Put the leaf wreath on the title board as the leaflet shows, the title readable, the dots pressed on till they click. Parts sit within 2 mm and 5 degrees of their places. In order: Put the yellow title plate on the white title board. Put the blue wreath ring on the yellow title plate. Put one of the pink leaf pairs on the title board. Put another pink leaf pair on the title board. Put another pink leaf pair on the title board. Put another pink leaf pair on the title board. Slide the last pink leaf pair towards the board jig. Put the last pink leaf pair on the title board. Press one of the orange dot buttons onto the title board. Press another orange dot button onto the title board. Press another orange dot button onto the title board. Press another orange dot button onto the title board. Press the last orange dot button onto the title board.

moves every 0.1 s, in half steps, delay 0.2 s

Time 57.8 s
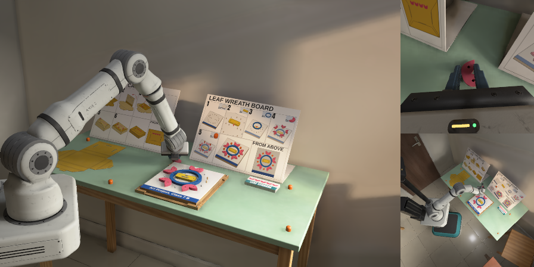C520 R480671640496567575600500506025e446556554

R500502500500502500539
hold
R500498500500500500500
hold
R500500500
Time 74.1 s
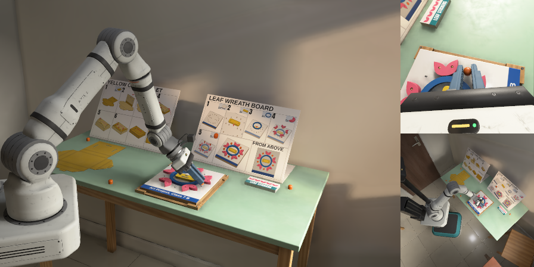C520 R510664570569572490485500401016e440539544

R500510500
R500512500
R500512500
R500510500
hold
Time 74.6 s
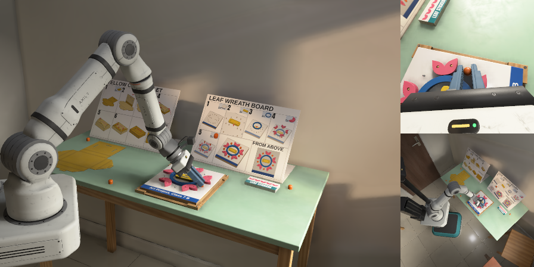C520 R510666570569571490485500401016e441541545

hold
R500502500
R500498500
R500496500
hold
hold
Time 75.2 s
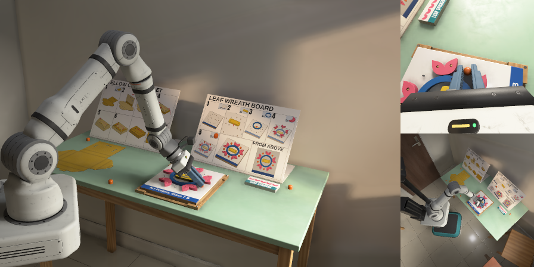C520 R510666570569572490485500401016e441540545

R500496500500498500510
R500496500500498500508
hold
hold
R500490500
R503468500
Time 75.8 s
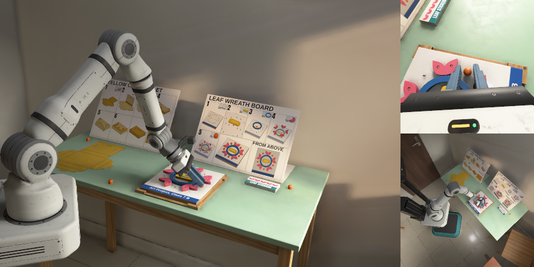C520 R510666570569572490486500401024e441540544

R524454504499502501500
R557456508497502503500
R589470512496500504500
R608484513494498506500
R612492515496498507500
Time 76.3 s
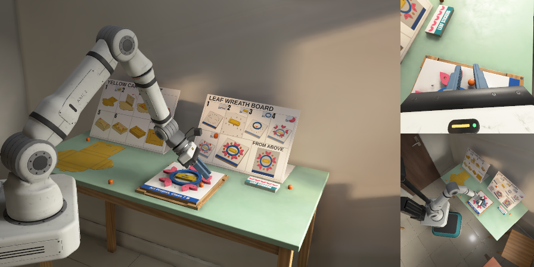C520 R520657572567573489485498401024e442538540

R613498516499496507500
R613498516500492506500
R615500515501488504500
R616500516503486503500
R616500516504486501500
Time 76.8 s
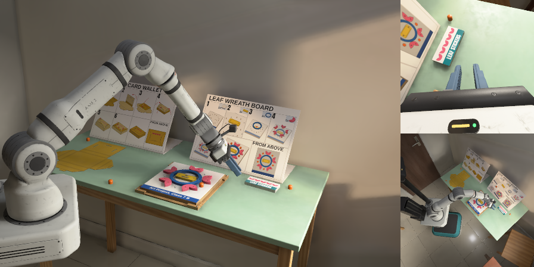C520 R549656575564577491491496401024e456549538

R616500516504484499500
R616502516504482496500
R612506515504480493500
R602514516504480490500
R582520514504482490500
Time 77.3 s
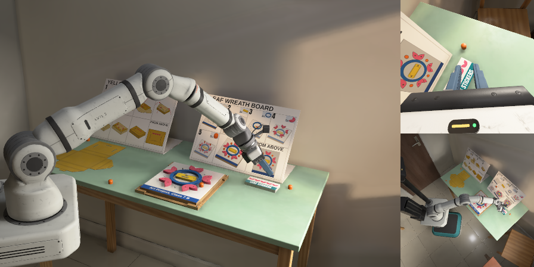C520 R576656579565576501503498400024e467563536

R559526508503486491500
R535520504
R514512503500496497500
R503502503
hold
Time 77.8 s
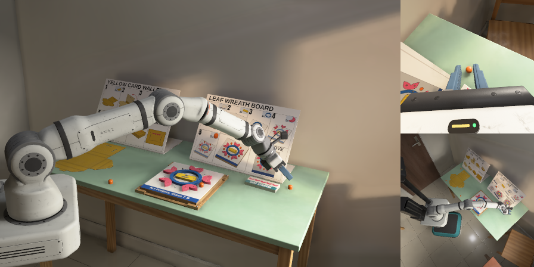C520 R592661581568572510514500401024e476582534

hold
R513518498501500499508
R523534497
R518542496
R507530501
R499520501
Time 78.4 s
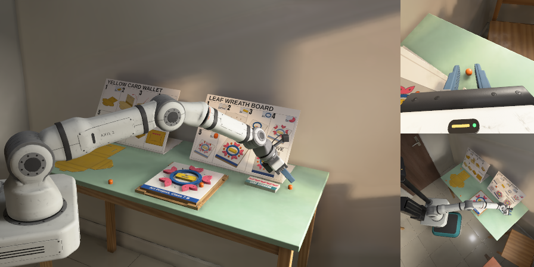C520 R595665581569572510515500401032e477588534

R500520500
R500512500
hold
hold
hold
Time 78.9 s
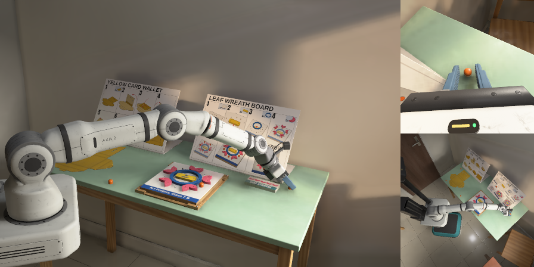C520 R596671581569572511515500401032e478594534

R500500500500500500477
hold
hold
hold
hold
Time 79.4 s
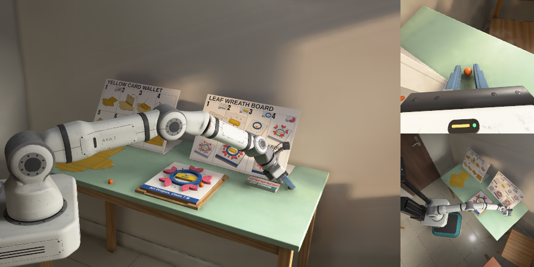C520 R596671581569572511515500401016e478594534

hold
R500496500
R499478499
R493456501
R470438504
R443438509
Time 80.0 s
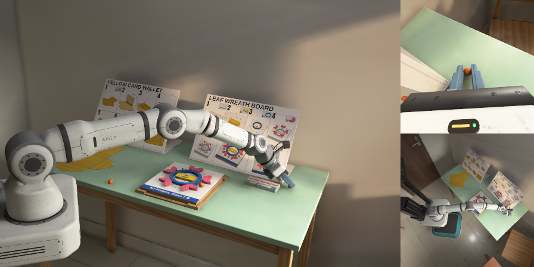C520 R595667581569572511515500401016e478590534

R418448512
R404466512
R398484515
R400494516
R397500516
